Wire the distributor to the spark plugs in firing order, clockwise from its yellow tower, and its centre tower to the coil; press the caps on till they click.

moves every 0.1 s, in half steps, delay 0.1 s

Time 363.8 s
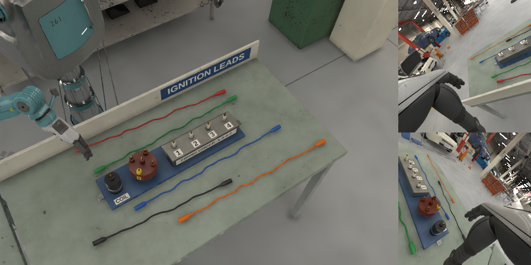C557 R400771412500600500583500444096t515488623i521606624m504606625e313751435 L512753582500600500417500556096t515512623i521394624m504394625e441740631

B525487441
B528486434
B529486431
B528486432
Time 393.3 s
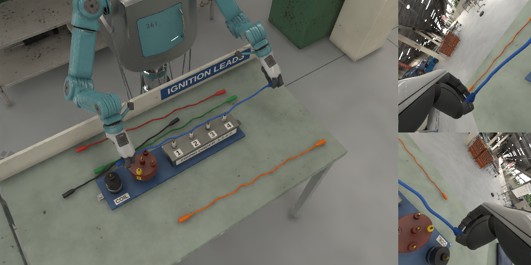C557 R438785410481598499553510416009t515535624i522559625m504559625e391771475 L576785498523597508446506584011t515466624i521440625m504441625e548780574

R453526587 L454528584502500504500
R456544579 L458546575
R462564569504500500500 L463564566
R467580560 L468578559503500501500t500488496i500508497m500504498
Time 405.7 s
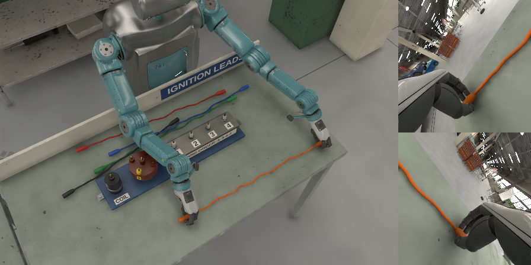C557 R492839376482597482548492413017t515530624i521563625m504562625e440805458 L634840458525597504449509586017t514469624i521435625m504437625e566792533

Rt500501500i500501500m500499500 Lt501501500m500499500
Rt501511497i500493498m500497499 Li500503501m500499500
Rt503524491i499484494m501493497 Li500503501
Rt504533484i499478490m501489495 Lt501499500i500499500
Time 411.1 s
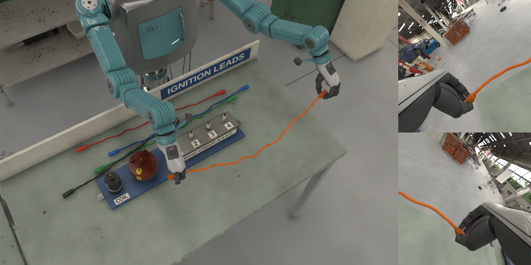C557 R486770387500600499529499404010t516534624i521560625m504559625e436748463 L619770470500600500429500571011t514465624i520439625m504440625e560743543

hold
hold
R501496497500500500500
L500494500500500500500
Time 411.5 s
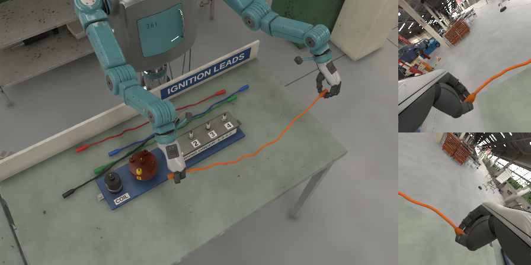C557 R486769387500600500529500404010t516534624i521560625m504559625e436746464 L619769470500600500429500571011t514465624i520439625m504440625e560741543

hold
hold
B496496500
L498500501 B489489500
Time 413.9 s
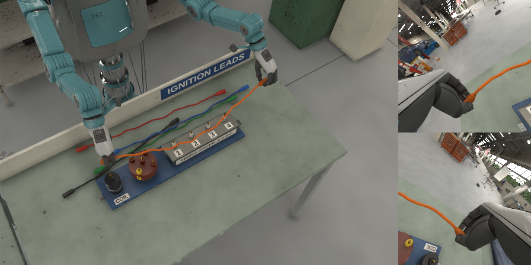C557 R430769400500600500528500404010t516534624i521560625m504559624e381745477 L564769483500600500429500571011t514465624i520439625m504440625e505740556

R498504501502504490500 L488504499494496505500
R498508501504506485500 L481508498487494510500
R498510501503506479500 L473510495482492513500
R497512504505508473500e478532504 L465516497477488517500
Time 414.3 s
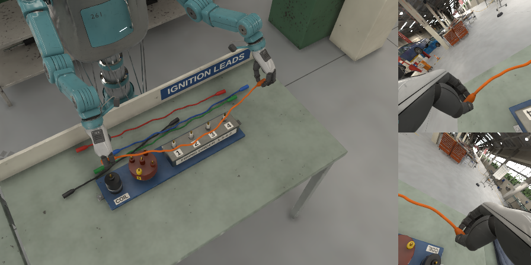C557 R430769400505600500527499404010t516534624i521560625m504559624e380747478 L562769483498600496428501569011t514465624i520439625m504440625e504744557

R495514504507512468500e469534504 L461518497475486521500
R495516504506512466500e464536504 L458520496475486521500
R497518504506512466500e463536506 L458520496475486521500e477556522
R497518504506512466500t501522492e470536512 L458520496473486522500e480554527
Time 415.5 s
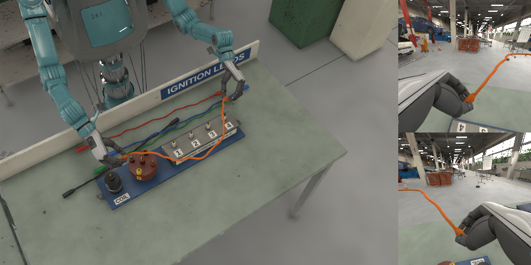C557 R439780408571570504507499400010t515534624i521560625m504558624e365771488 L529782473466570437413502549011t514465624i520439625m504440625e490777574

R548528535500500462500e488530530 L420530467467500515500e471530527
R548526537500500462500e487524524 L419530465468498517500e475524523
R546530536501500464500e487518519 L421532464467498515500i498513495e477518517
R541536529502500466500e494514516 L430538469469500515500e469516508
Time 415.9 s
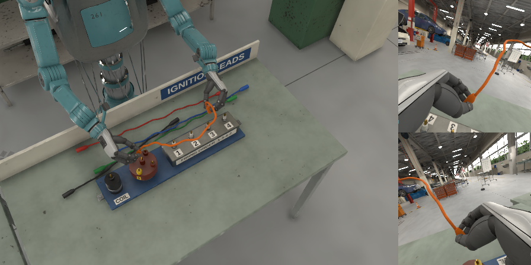C557 R450785415587548503506497400010t515534624i521560625m504558624e362777494 L511787465460549422412503547011t513466624i523440625m504440625e484783580

R534542524501500471500e501508511 L444544476474500515500e466514498
R524546517502500477500e496500500 L463548482480500514500
R517544512502500481500e486486480 L477550489487500510500
R504544503e489484477 L489546496492500506500
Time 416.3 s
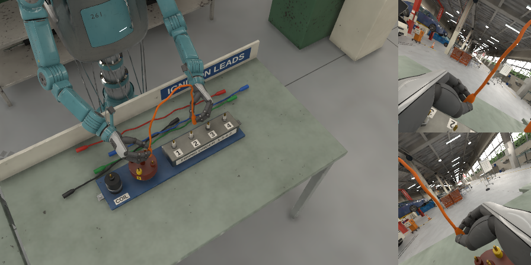C557 R457793421596529504505497400010t515534624i521560625m504559624e361779496 L499796459456529415412502547011t513465624i521440625m504440625e478786581

R496540495502502495500e506496495 L497538499
R496532497 L500532500498500501500
R501524502 L502524499t504478491m500508496
R503518501 L503516501
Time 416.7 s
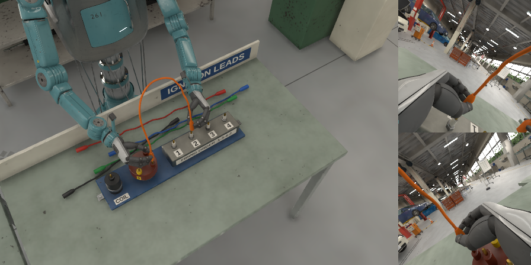C557 R457801421597523504504498400010t515534624i521560625m504559624e362778495 L497804459455524414412502547011t512465624i521440625m504439625e480785580

L500508500
R500502500
hold
hold
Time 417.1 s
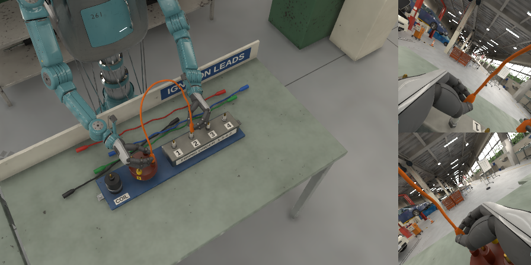C557 R458803421597523504504498400010t515534624i521560625m504559624e365779497 L498806459455524414412502547011t513465624i521440625m503440625e481784580

hold
hold
R503498501
L501498502
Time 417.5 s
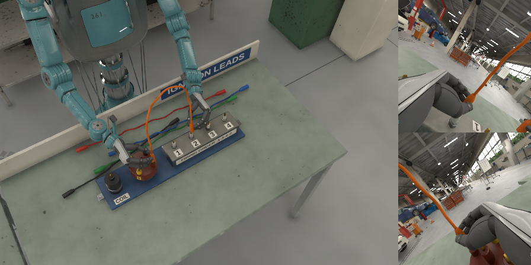C557 R458803421597523504504498400010t515534624i521560625m504559624e365779497 L498806459455524414412502547011t513465624i521440625m503440625e481784580

hold
hold
hold
hold
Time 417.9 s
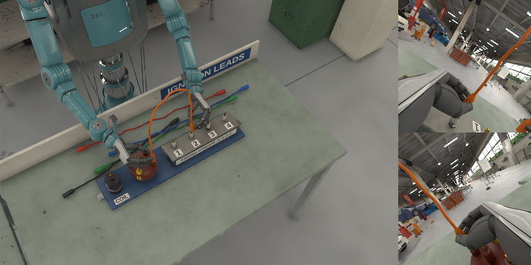C557 R458803421597523504504498400010t515534624i521560625m504559624e365779497 L498806459455524414412502547011t513465624i521440625m503440625e481784580

hold
hold
hold
Lt505478492
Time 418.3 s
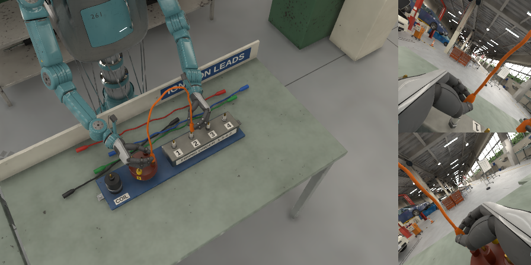C557 R458803421597523504504498400010t515534624i521560625m504559624e365779497 L498806459455524414412502547011t513465624i521440625m503440625e481784580

hold
hold
hold
hold
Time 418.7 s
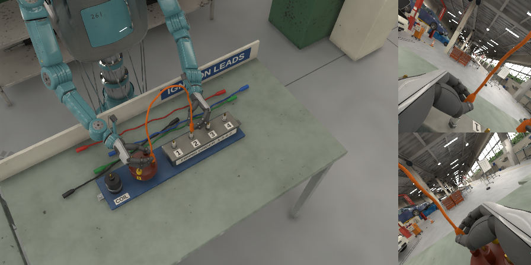C557 R458803421597523504504498400010t515534624i521560625m504559624e365779497 L498806459455524414412502547011t514466624i521440625m504440625e481784580

hold
hold
hold
hold
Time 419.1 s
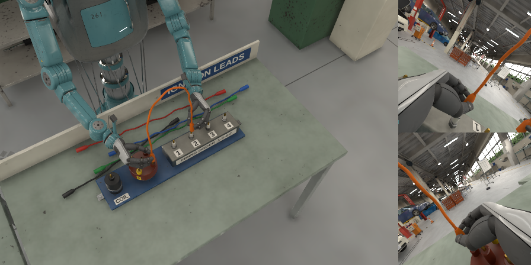C557 R458803421597523504504498400010t515534624i521560625m504559624e365779497 L498806459455524414412502547011t514466624i521440625m504440625e481784580

hold
hold
Ri499484493m501493497
hold
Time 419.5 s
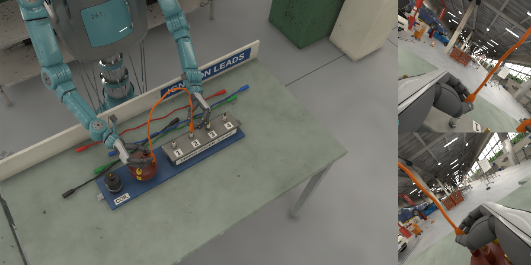C557 R458803421597523504504498400010t515534624i521560625m504559624e365779497 L498806459455524414412502547011t514466624i521440625m504440625e481784580

hold
R500500500499500498500 L500502500501500502500
R499500498 L499502498
R497502499497500499500 L499504498500500504500
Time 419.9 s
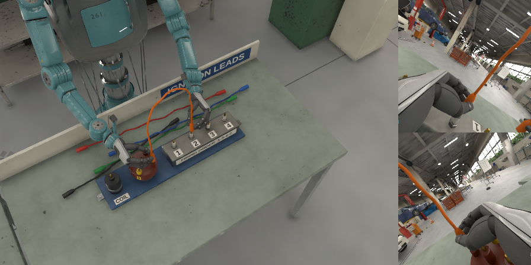C557 R458803421597523504504498400010t515534624i521559625m505559625e365779498 L498806459455524414412501547011t514466624i521440625m504440625e481784580

R498504501497500499500 L497506499
R498508501497500499500 L500508500
R499510498 L500510500501500502500
R500512500499500498500 L500512500
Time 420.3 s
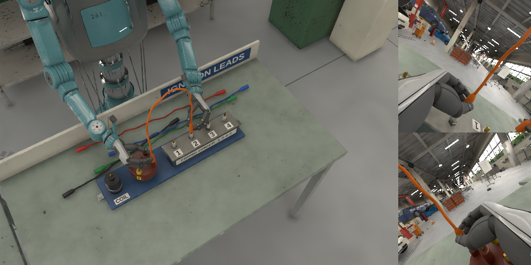C557 R458803421597522503504496400010t515534624i521559625m505559625e367780499 L497807459454523414412499547011t514466624i521440625m504440625e481784580

R500510500 L500510500
R500508500 L500508500t503477491i500514494m501506497
hold
hold
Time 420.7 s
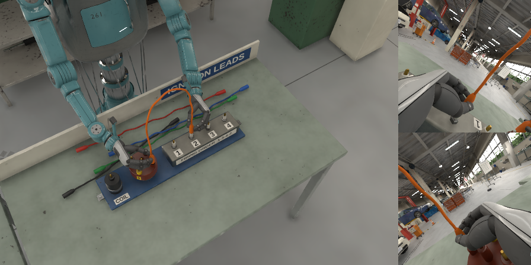C557 R457805421598521503504496400010t515533624i521559625m505558625e370779500 L497809459454522414412499547011t514466624i521440625m504440624e482783579

Rt502526489i499483492m500492496
Rt503529487i499481492m500491496
Rt503532485i499479490m500490495
R500504500t505539479i499474487m500488494 Lt503472487i498517493m500509496
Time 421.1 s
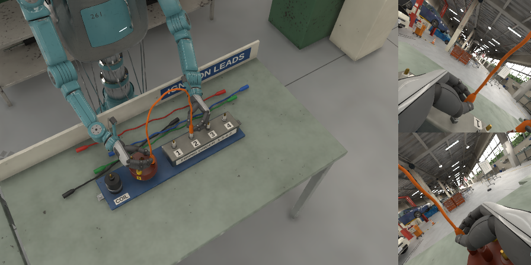C557 R457806421598521503504496400010t515534624i521559625m505558624e370779500 L497809459454523414412498547011t515466624i522440624m504440624e482783579

R500506500t505540477i499472485m500487493 L500504500t503470486
R501508502t505541477i499470485m501485493 L500508500t504469486i498519492m500510496
R501512502 L500512500t504468485i498521491m500511496
R501518502i498470484 L498516501t505464482i498524489m501513495
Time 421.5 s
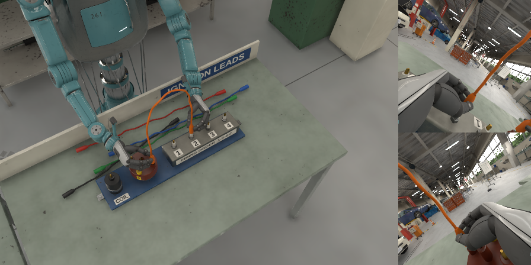C557 R457806421598521503504495400009t515535624i521559625m504558624e371779500 L497810459454522414412499547010t515465624i522440625m504440625e482783579

R502524504 L496522500t505460478i498527487m501514494
R501526506 L494526501t506459477i499528486m501515493
R501530506 L494530501
R502534508 L492534502m501516492
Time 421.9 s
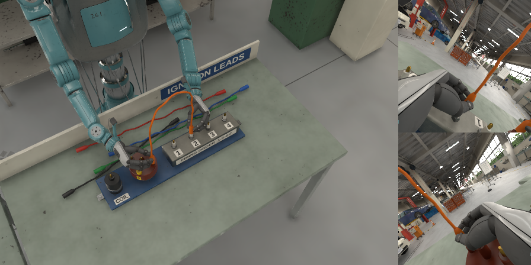C557 R457807421598520503504495400009t516535624i522559625m506558625e373779500 L497811459455521413411499546009t515464624i522440625m504440625e483782579

R502538510t505542475i497471485 L492536502
R502540510 L490534502
R504534509 L490534502t505459475
R503534512
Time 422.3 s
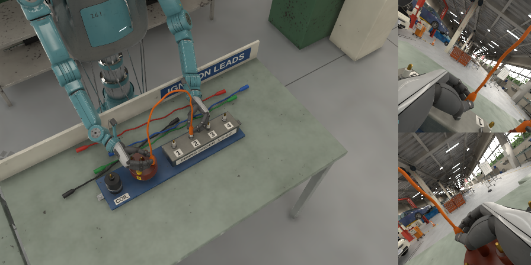C557 R457809421598519502504494400008t518536623i522560626m506559625e374778501 L497813459455520413411500546009t517463624i522439625m506440625e484782578

R503534512
hold
hold
hold
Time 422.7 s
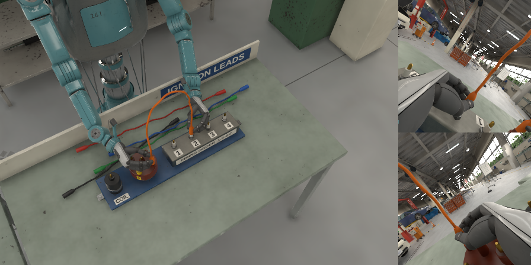C557 R457809421598519502503494400008t519537623i521561626m506559625e375778501 L497813459455520413411501546009t518463623i522439625m506440625e483782578

L490532502
hold
hold
hold
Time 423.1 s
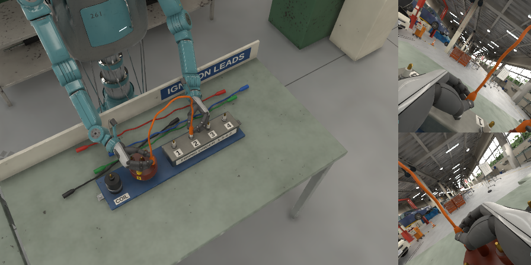C557 R457809421598519502503494400008t519537623i521561626m506559625e375778501 L497813459455520413411501546009t518463623i522439625m506440625e483782578

R502530510 L492530502
R504526509 L492526502
R503520507 L494520501
R504514505 L497512499
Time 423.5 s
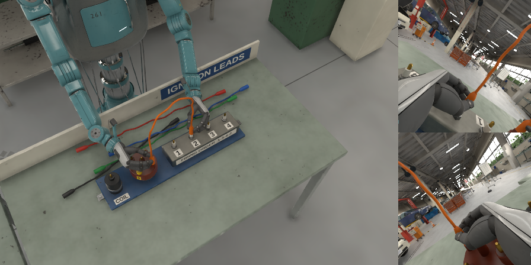C557 R457809421598520502503494400008t518537623i521561626m506559625e374778501 L497813459455521413411501546009t518463623i522439625m506440625e483782578

R503506501 L499506498
R504500500 L501500497
R504498498 L501498497
R504496498 L501496497
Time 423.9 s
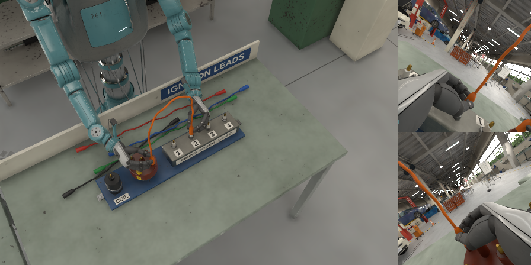C557 R457808421598521503504495400008t517536623i521560626m506559625e373779501 L497812459454522414411499547009t516463624i522439625m506440625e483783579

hold
Lt506462478i498526488m499515493
Lt506461477i498527487
Lt507459475i498528486
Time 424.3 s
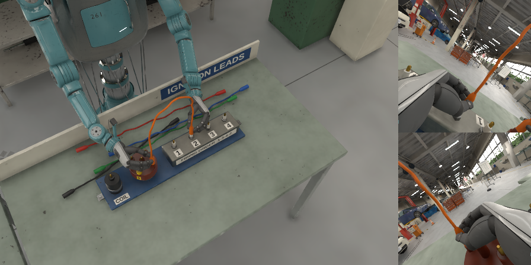C557 R457808421598522503504495400008t516536623i521560626m506559625e372779501 L497812459454523414412499547009t516463624i522439625m505440625e483783579

hold
hold
hold
hold
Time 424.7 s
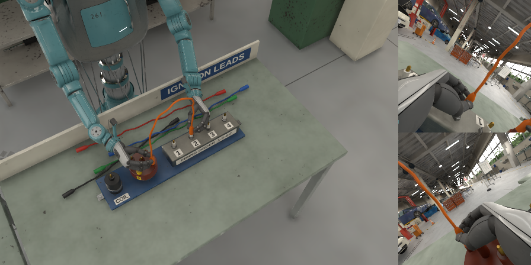C557 R457808421598522503504495400008t516536623i521560626m506559625e372779500 L497812459454523414412499547009t515463624i521439625m503440625e483783579

hold
hold
Rt507541475
hold
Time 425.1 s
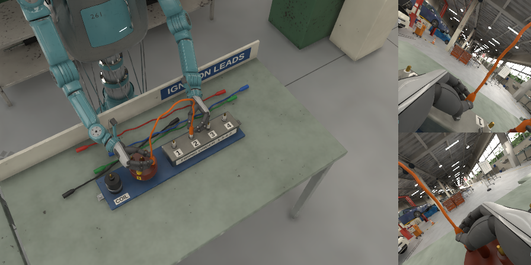C557 R457808421598522503504495400008t517536623i521560626m506559625e372779500 L497812459454523414412499547009t515463624i521439625m503440625e483783579

Rt506538479i499473486m499486493 Lt506462479i499526488m502514493
Rt502518493i499487495m499494497 Lt503482493i499512496m501507497
Rt499500500i501500500m501500500 Lt500501500i501500500m499500500
Rt500499500i501501500m501501500 Li502499500m499499500
Rt500499500i500502500m501502500 Lt501501500i501498500m499498500
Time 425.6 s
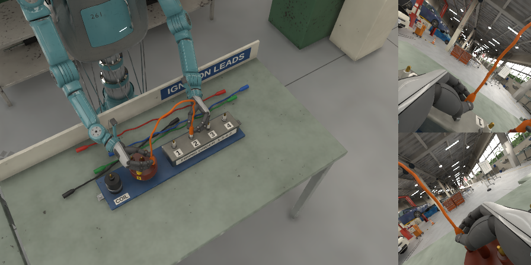C557 R457808421598522503504495400010t516535624i521561626m504559625e372779500 L497812459454523414412499547011t515465624i520439625m504440625e483783579

Rt500499499i499502500m501502500 Li500498500m500497500
Rt500498499i500503500m501504500 Lt501502499i500496500m500496500
Rt500495500i500504500m500505500 Lt501505500i500496500
Ri500502500m499503500 Li500498500m501499500
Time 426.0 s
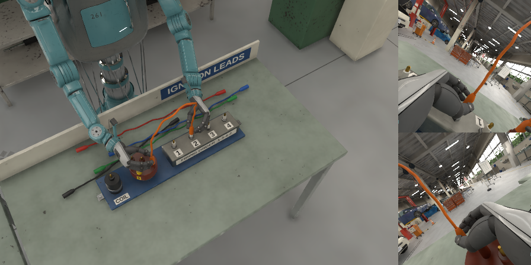C557 R458808421598521503504496400017t516532623i521564626m506563625e372779500 L497811459454523414412499547018t515468624i521435625m503436625e483783579

R496498500t500496501i500502500m498502500 L502500504t500505500i500498500m501498500
R489496501 L503498507t500502500i499500500m501499500
R479492499t499499501 L508494516i500501500
R473484499 L511488523
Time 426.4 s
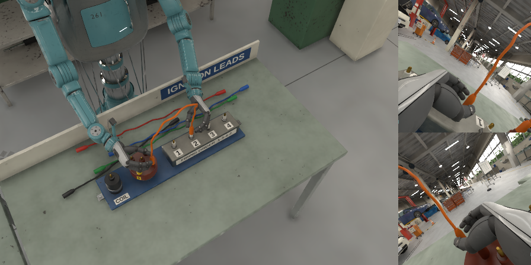C557 R456807421598521503504496400024t516527624i521567626m504566625e371779501 L498811459454523414412498547024t515473624i521433625m504434625e483783579

R462474505 L511478532
R458464513e406510489 L510466540t500502500i500498500m500498500
R459468522500500500500e399498479 L504466540t500503500i500497500m500497500
R468476531e417494489 L497472535
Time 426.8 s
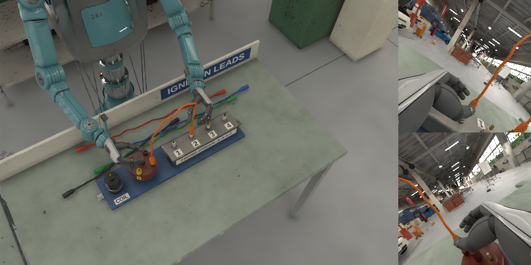C557 R448801422598522503504495400024t515527625i521567626m504566625e357782500 L500806467454523414412498547026t515473624i521433625m504433625e483786587

R476482534e450508515 L494478529502500499500
R478480533e476524538 L493480528
R472482538t500497500i500502500m500503500e483534557 L495480536503502496500
R461482552499498503500e479536572 L498482547507502492500
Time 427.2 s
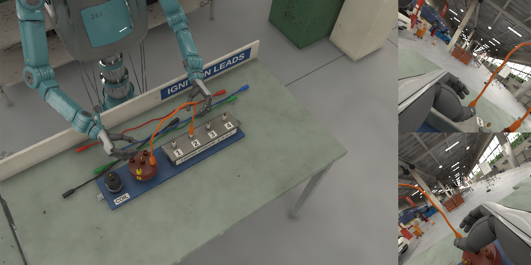C557 R443797429598522503504495400024t515527625i521567626m504566625e345784502 L499801473454524414412498547029t515475624i521431625m504431625e479789594

R459486557496498511500m500503500e474530570 L511486555513504485500
R462490547494496516500e477518553 L525492552517506481500
R472496529493496523500e482508528 L540498547523508478500
R480502514490494531500e486500509 L548502541525510477500
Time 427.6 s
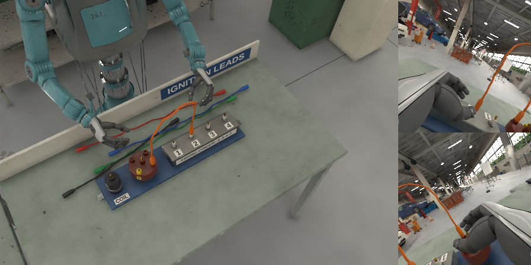C557 R435795439595530504506493400030t515524625i521569626m504569625e341790516 L502799484455538419413504549029t515475624i521431625m504431625e481789604

R483504506488492535500e488496494 L551504542524510475500
R482504504488492535500 L551504542526508475500
R484504503489492536500 L549504543526508475500
R486506502489492536500 L550502540526508475500
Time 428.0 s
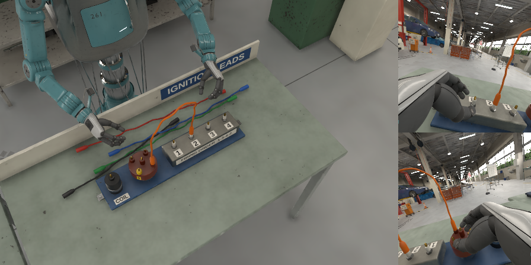C557 R430797441585553505514488402030t515524625i521569626m504569625e338790516 L513801494460560431418509556029t515475624i521431625m504431625e494782611

R486506504489492536500 L551502542526510475500
R485506505489492536500 L551504542526510475500
R485506505489492536500 L548504541526508475500
R486506504490492536500 L548504541526508475500
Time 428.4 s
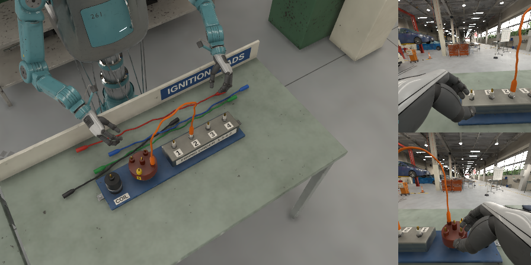C557 R426799442567574504523484404030t515524625i521569626m504569625e337788512 L524802503469578446424513563030t515475624i521431625m504431625e504772616

R486506504489494536500 L548504541526508475500
R486506504489494536500 L550504540526508475500
R487506506489492536500 L548506541526508475500
R486508504489492536500 L548508541526508475500
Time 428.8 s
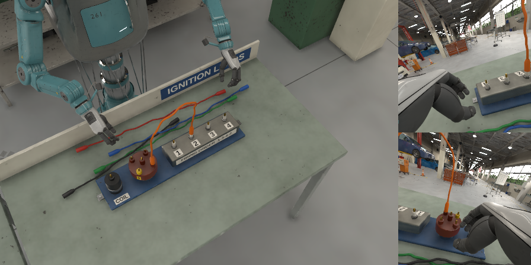C557 R423801443545589500532483407030t515524625i521569626m504569625e336785507 L535804513482591463430514570030t515475624i521431625m504431625e510765619

R486512504489492536500 L548512541526508475500
R489516505490492536500 L548516541526510475500
R487524506490492536500 L548520541526510475500
R486530504489492536500 L547526542526508475500
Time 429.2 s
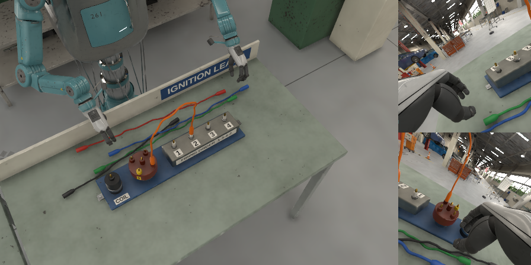C557 R419804444521598494541486410030t515524625i521569626m504569625e338783503 L546807522498598482438513577030t515475624i521431625m504431625e514759621

R486536504489492536500 L546528540524508475500
R489538505488494535500 L546532540524508475500
R490544507490494531500 L542538538522508476500
R491552504492494526500 L534546530517506481500
